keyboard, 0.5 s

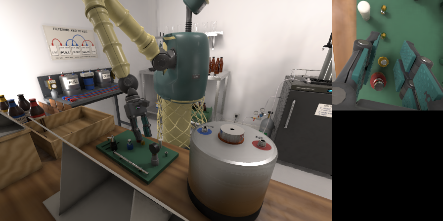R -105 346 573, 27 90 -35, -79 0 -61, 32. Camera 1219, 0 38 93, 100 1 0

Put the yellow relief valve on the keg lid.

> d1 f24
